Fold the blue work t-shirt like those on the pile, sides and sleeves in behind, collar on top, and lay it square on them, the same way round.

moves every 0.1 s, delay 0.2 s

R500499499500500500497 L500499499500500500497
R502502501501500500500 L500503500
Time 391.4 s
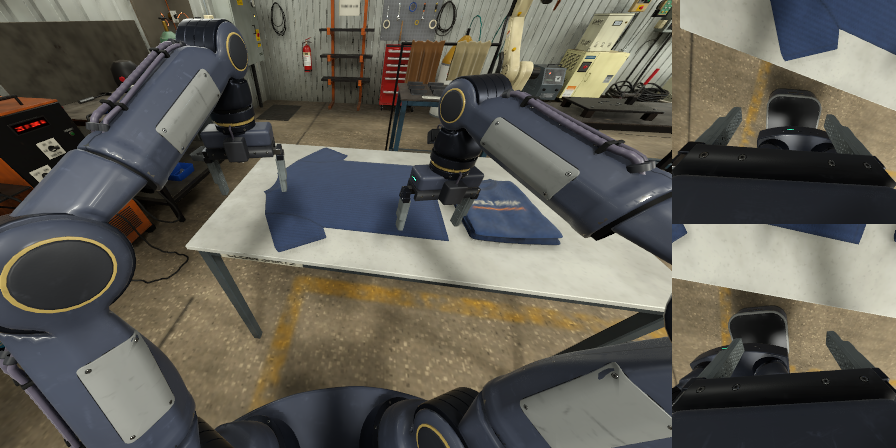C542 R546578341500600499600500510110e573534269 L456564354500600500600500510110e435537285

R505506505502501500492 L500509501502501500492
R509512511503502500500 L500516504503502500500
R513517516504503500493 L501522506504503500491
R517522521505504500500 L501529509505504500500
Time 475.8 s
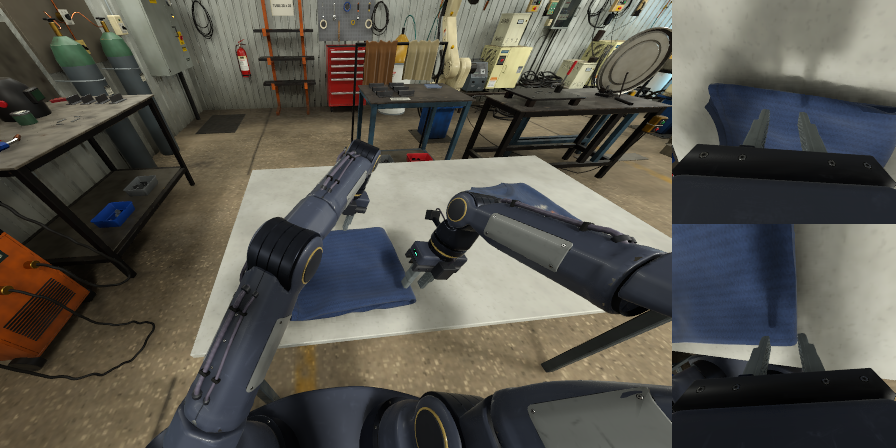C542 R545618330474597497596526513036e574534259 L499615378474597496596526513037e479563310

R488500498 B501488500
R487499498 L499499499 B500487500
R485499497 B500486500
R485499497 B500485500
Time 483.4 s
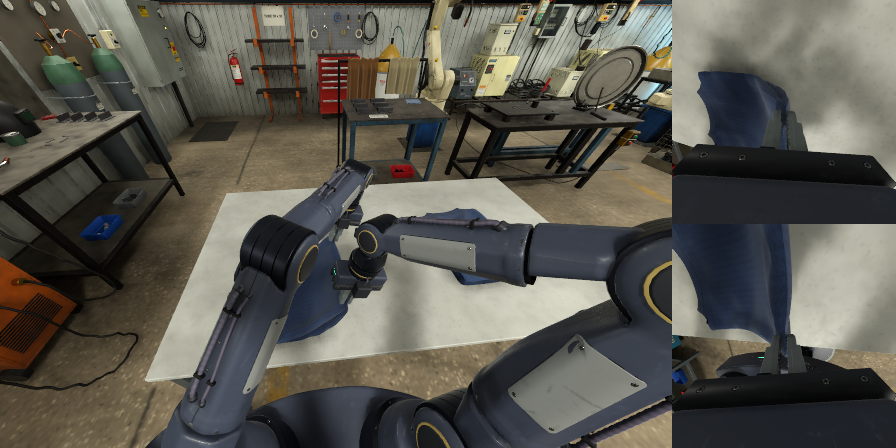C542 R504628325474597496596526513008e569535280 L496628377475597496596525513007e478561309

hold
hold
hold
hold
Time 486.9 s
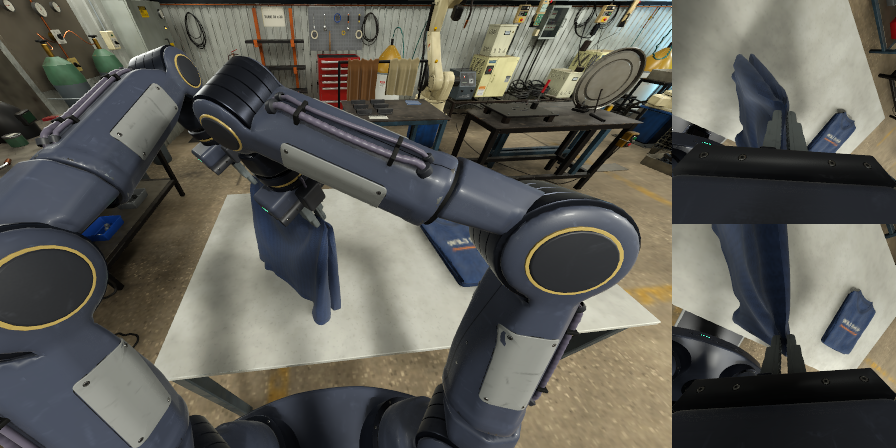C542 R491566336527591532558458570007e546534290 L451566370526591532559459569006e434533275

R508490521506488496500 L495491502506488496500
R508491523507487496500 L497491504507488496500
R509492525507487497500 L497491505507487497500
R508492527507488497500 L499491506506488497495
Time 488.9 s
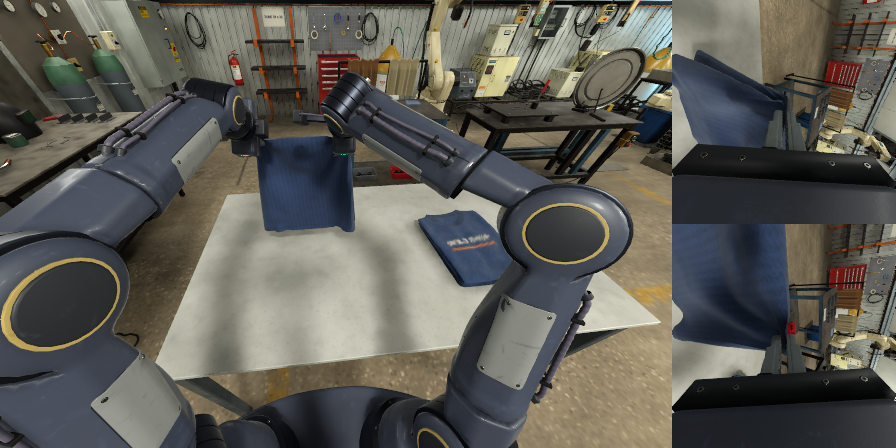C542 R502557403497557582498418557007e558539300 L449557401497557582498418557004e443533276

R500499536507497500500 L501498530507497500500
R500499534506498501500 L500499530506498501500
R500498530506498501500 L500499527506498501500
R500498526505499500500 L501499524505499500500
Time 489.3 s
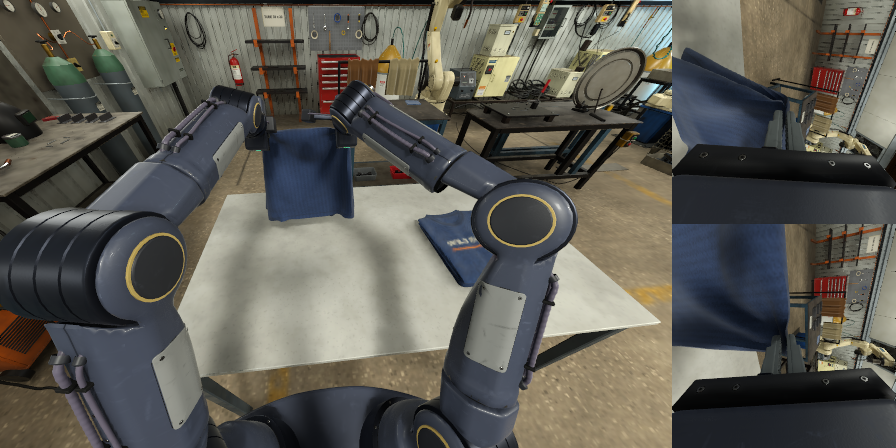C542 R502557419493549587495413548007e555544308 L450557415492549587496413549004e449537286

R500499522504499500500 L501498521505499500500
R499499516503499501500 L500498515
R500499510503500501500 L500499510502500500500
R500498503
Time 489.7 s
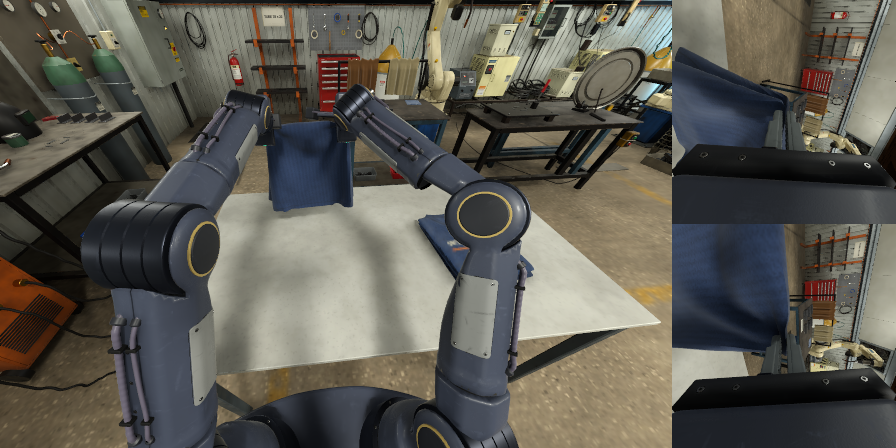C542 R503557431491543590495410543007e551549315 L450557426490543590495410543004e452542295

L500499500501500500500
L500498498
R500499499
hold
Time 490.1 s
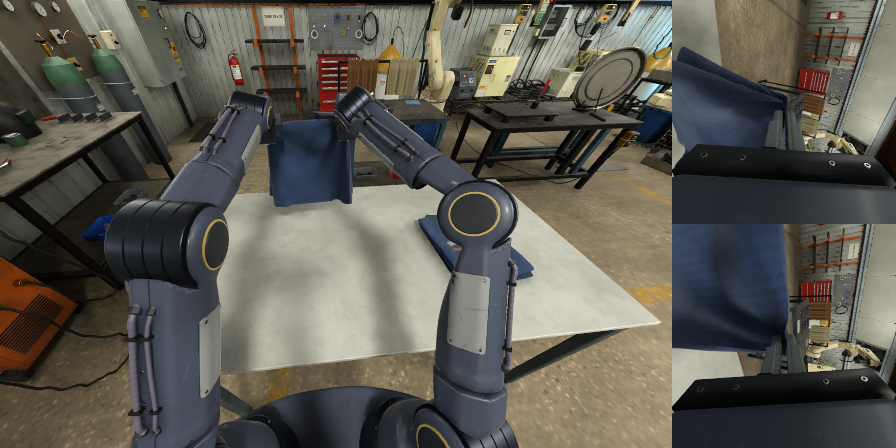C542 R503557434490541591496409541007e551551317 L450557429490541591495409541004e453544298

hold
hold
L501499498
hold
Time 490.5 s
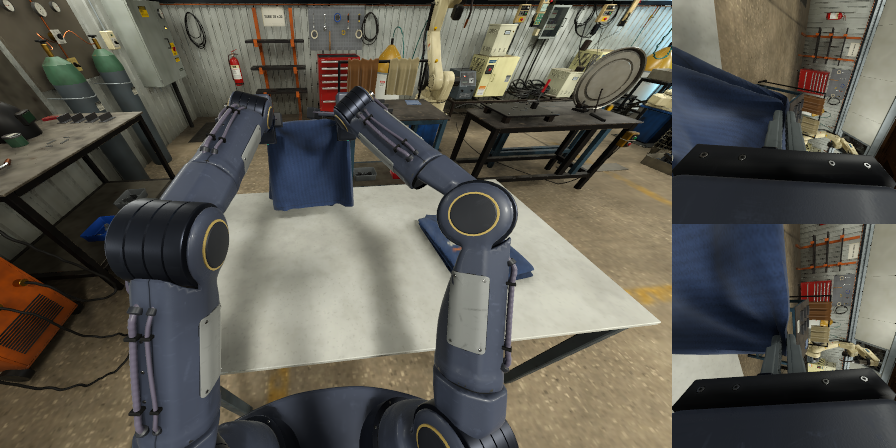C542 R503557434490541591496409540007e550551317 L450557429490541591496409541004e453544298

hold
hold
hold
hold
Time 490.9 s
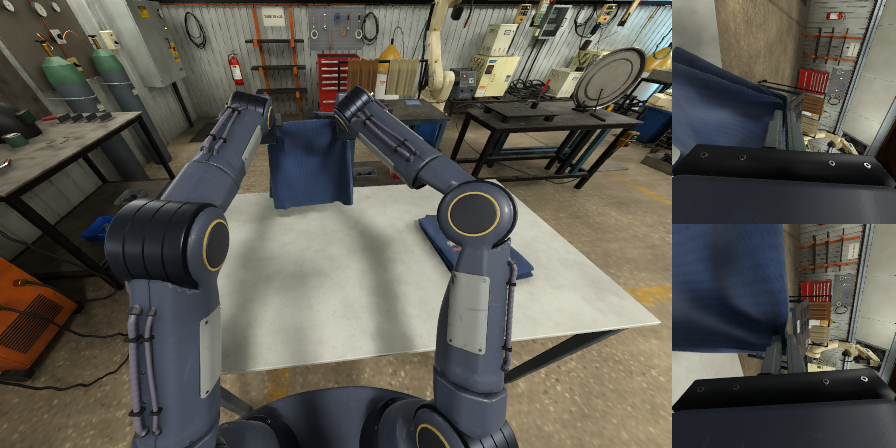C542 R503557434490541591496409540007e550551317 L450557429490541590496409541004e453544298

hold
hold
hold
hold
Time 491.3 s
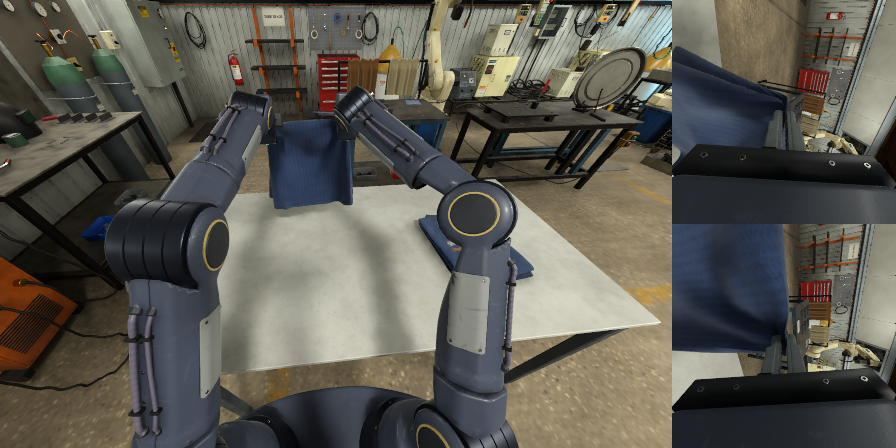C542 R503557434490541591496409540007e550551317 L450557429490541591495409541004e453544298

hold
hold
hold
hold
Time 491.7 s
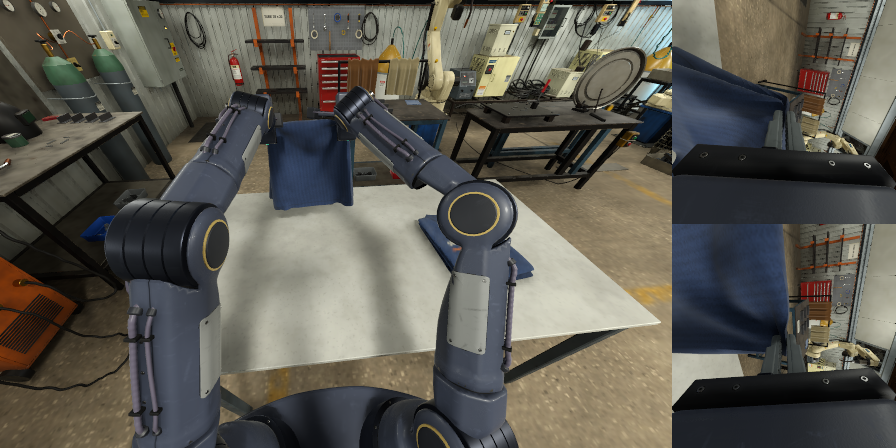C542 R503557434490541591496409540007e550551317 L450557429490541591496409541004e453544298

hold
hold
hold
hold
B500496500
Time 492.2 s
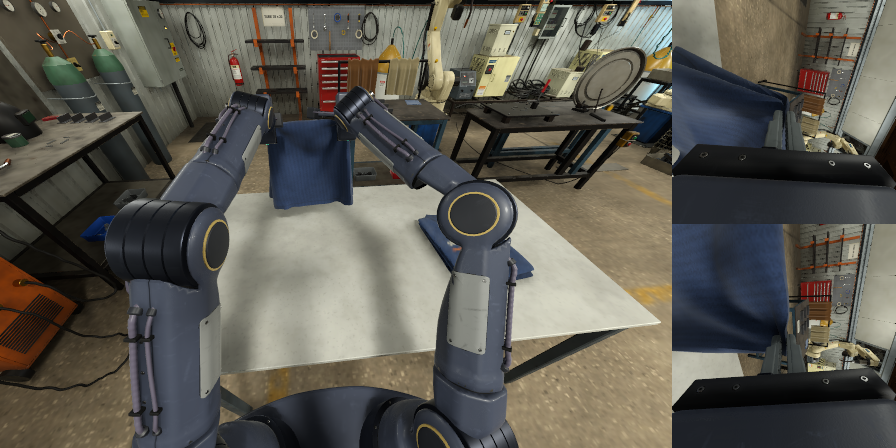C542 R503557434490541591496409540007e550551317 L450557429490541591496409541004e453544298

B500489501
B499482502
L503498499 B499476502
B499469503
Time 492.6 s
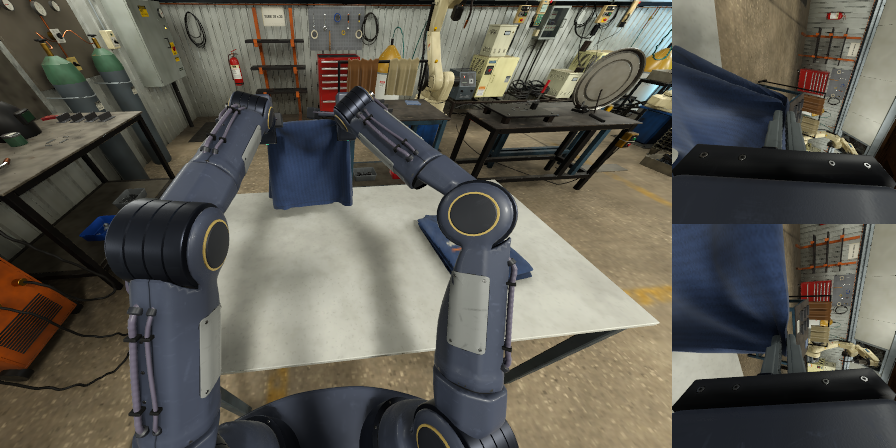C542 R503557434490541591496409540007e552551317 L450557429490541591495409541004e454544298

B499463503
B499456504
B498450504
B498446505
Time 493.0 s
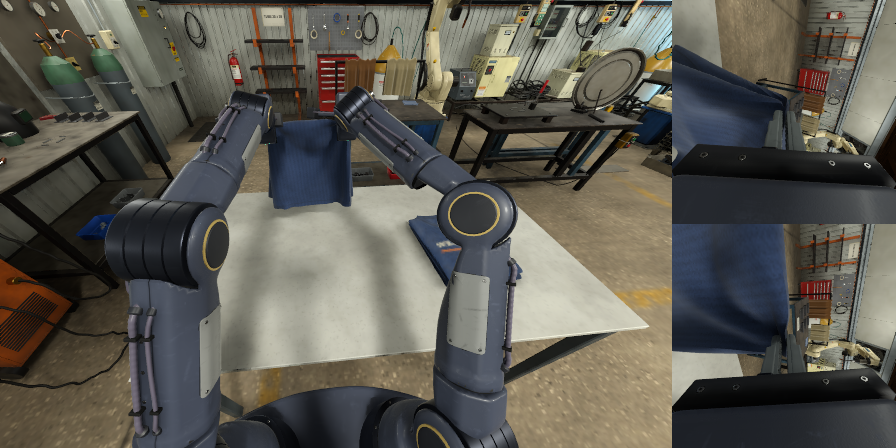C542 R503557434490541591495409540007e554551317 L450557429490541591495409541004e456544298

B498440505
B498437505
B498434505
B498430506
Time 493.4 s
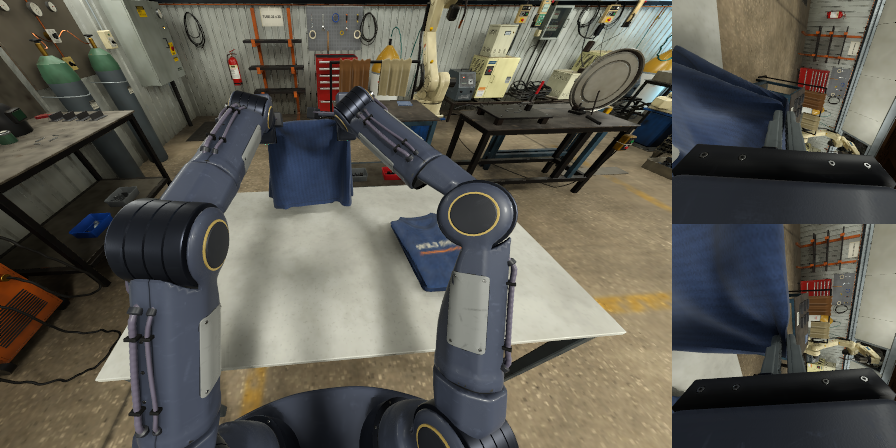C542 R503557434490541591496409540007e554551317 L450557429490541591496409541004e456544298

B498428507
B498428507
B498426507
B498427506
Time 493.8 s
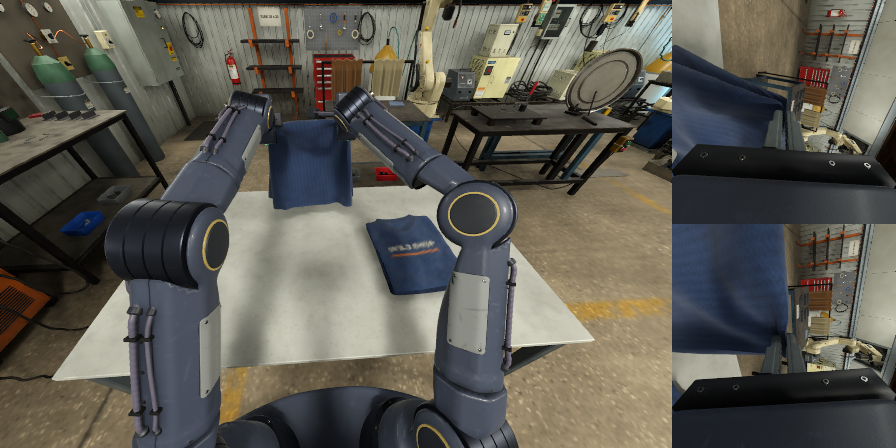C542 R503557435490541591496409540007e550551317 L450557429490541591496409541004e453544298

B498428506
B498428506
B498429506
B498433506
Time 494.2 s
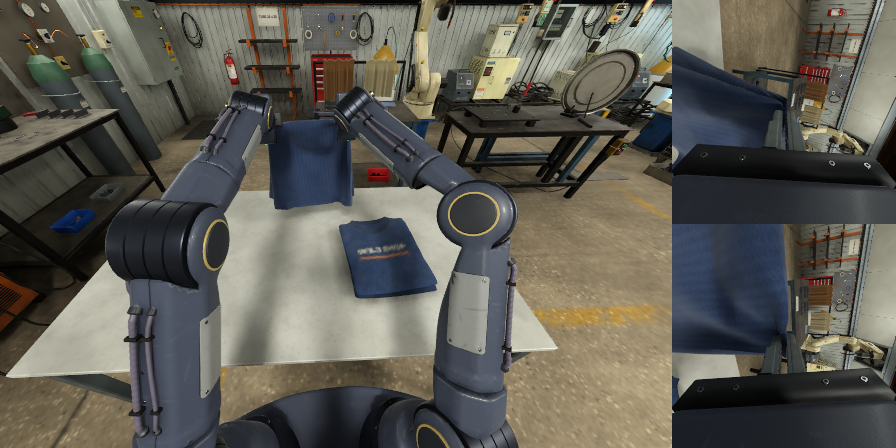C542 R503557435490541591496409540007e550551317 L450557429490541591496409541004e453544298

B498436505
B498440505
B498444505
B499450504
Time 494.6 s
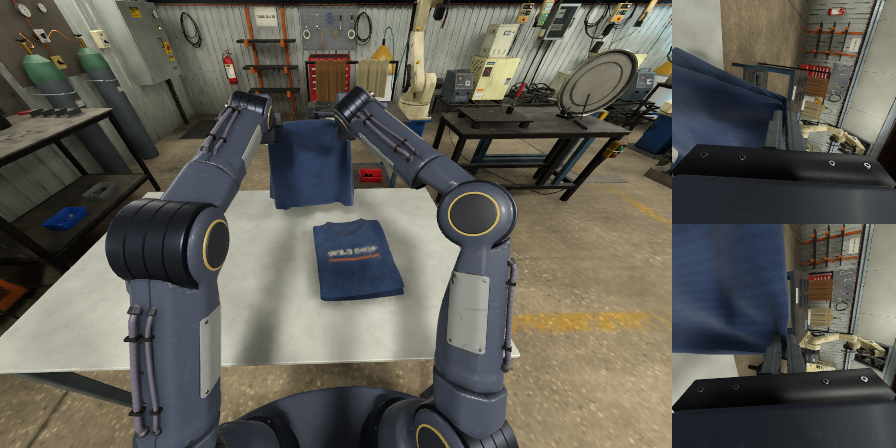C542 R503557434490541591496409540007e553551317 L450557429490541591496409541004e456544298

B499455504
B499461504
B499468503
B499474502
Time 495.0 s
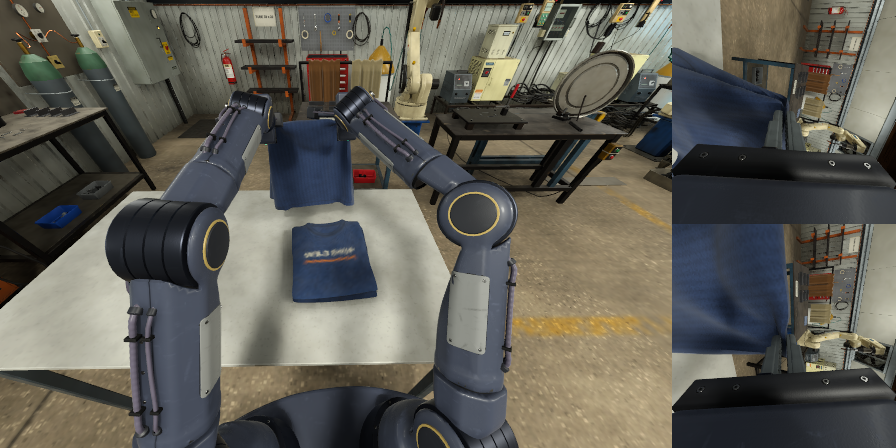C542 R503557434490541591496409540007e550551317 L450557429490541591496409541004e453544298

B499481501
B500488501
B500494501
hold
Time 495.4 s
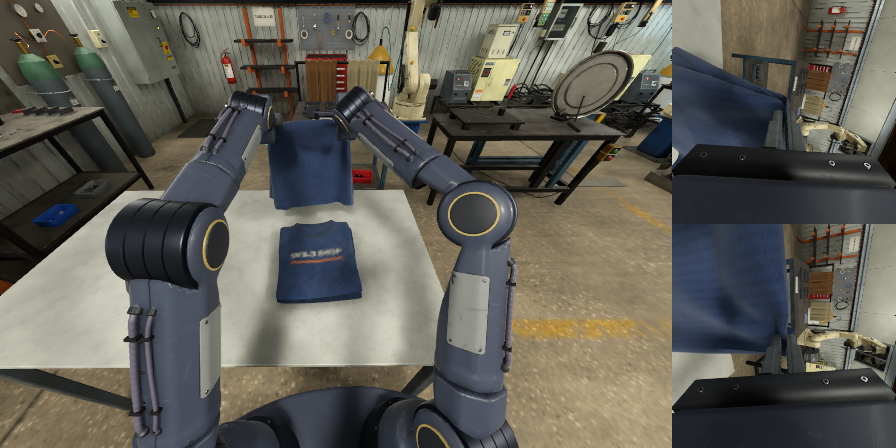C542 R502557434490541591496409540007e550551317 L450557429490541591496409541004e452544298

hold
hold
hold
hold
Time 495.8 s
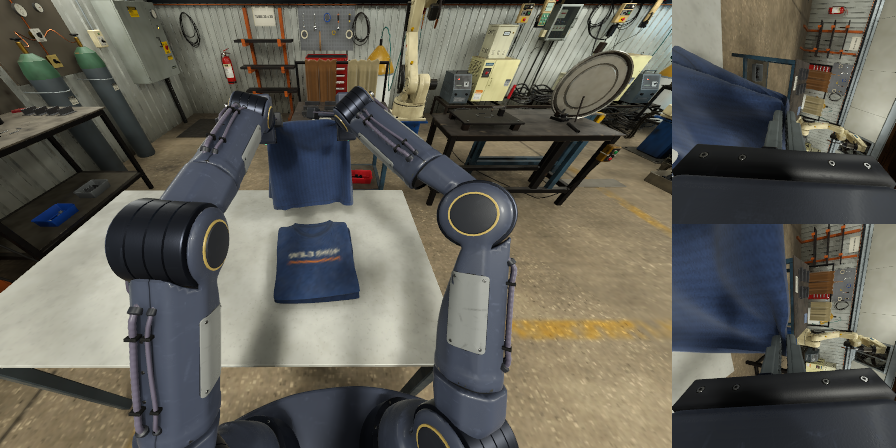C542 R503557434490541591496409540007e550551317 L450557429490541591496409541004e453544298

hold
hold
hold
hold
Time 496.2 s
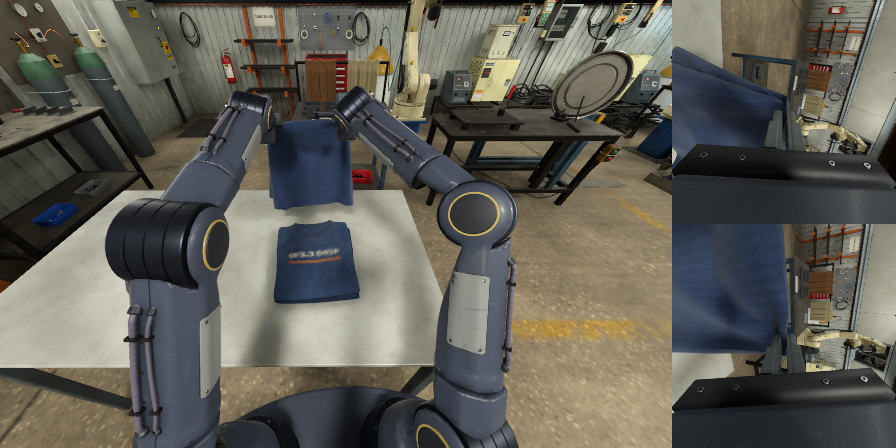C542 R503557434490541591496409540007e550551317 L450557429490541591496409541004e453544298

hold
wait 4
R499499501 L499500501
R499500504 L498501504501500500500
R497502507 L496503508
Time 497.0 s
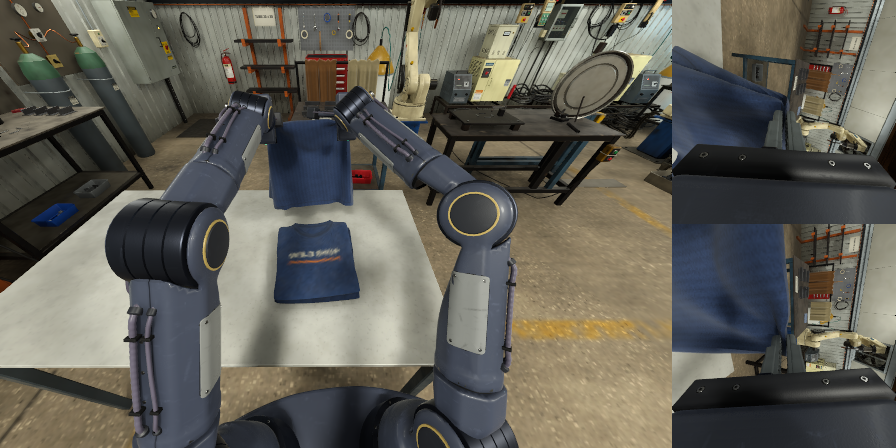C542 R503557435490541591496409540007e550551317 L450557429490541591496409541004e453544298

R497504510500500500500 L496504510
R495507513 L495507513500500500500
R495509514499500500500 L494509515
R495513514 L495513515499500500500
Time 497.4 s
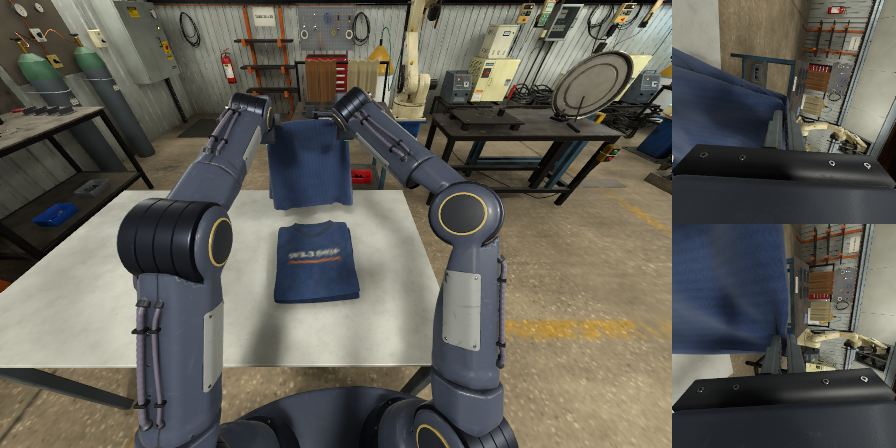C542 R502558438490541591496409541007e548553320 L449558432490541591496409541004e452546301

R497517513 L496516513
R498520510500501500500 L497520509
R499522506 L499522506500501499500
R499523503499500500500 L499523503
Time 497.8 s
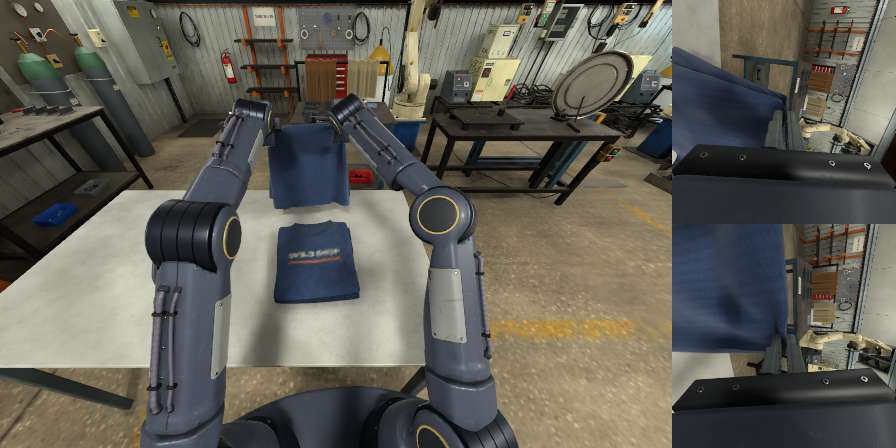C542 R500565445490542590496409542007e543560326 L447565439490542590496409542004e451553309

R500523501 L500523501499500500500
R500519494498500499500 L501519494498499500500
R501514485498500499500 L502514486498500500500
R502507478498500500500 L502508478498500500500
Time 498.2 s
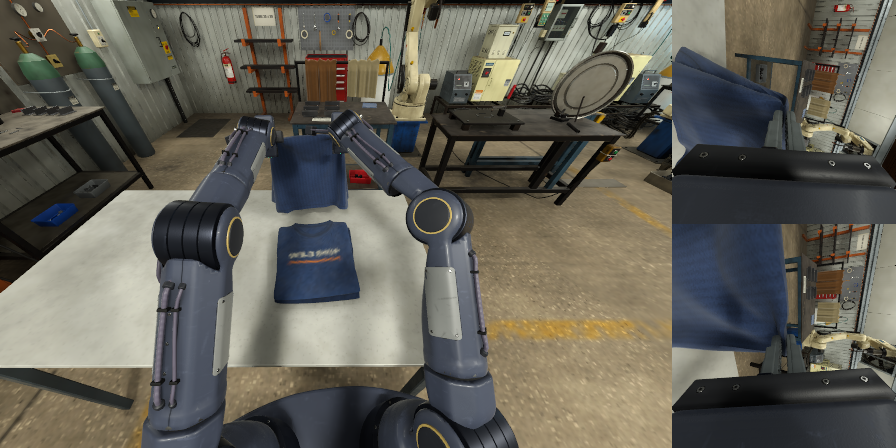C542 R499575447491544589496410543007e544560326 L446575441491544589496410544004e452553309

R503503475498500500500 L502503475498500500500
R503503474498500500500 L502502474498500499500
R503503474498500500500 L502502474498500499500
R502502474497500500500e512489488 L503503475498500500500
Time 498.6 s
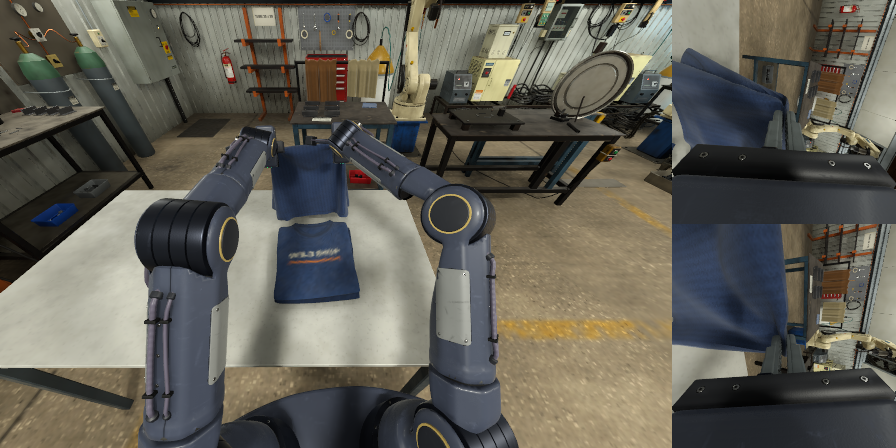C542 R500579439491546588495411546007e548555321 L447579434491546588496411546004e452548303

R503503474 L503503474497500500500
R503504475498500499500 L503504475
R502506475497500499500 L502505474498499499500
R501507475 L502507475497499500500
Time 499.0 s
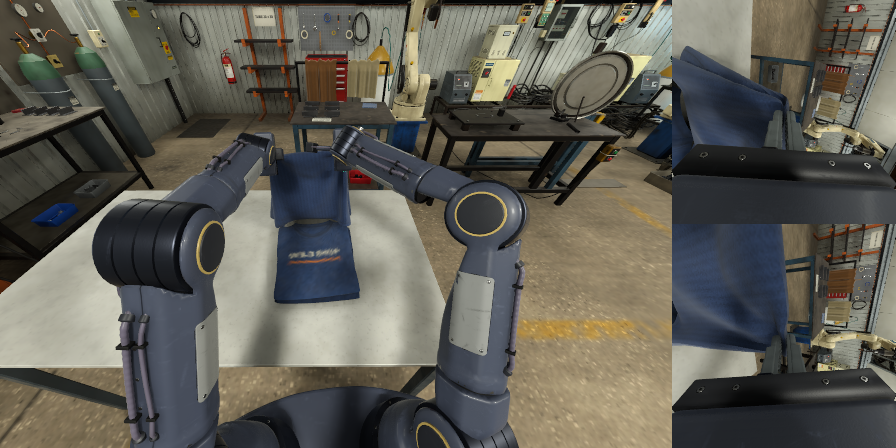C542 R501581428491549587495413549007e554548313 L448581422491549587495413549004e453540292

R502508475498500500500 L502508476497500500500
R502509476498500500500 L502509476498500499500
R503510477497500500500 L503510476498500499500
R502510478 L503510478498500500500
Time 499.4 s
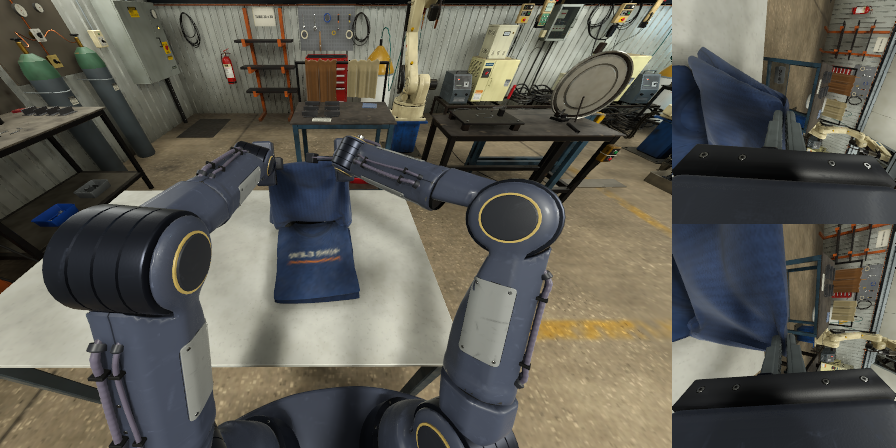C542 R502584417491552585495414551007e557543307 L449584412491552585495415552004e453536284

R502509480498500500500 L502509481498500500500
R502508483498500499500 L501508483
R502507486 L501507485498500500500
R501505489499500500500 L501506489
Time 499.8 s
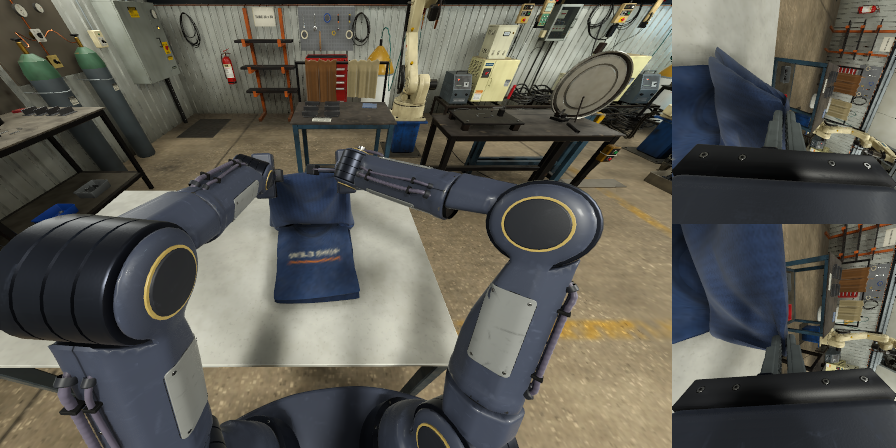C542 R503588409491554583495416554007e560541302 L450588404492554583494416554004e454534278

R500504492 L501503492
L500501496
R500500498
hold
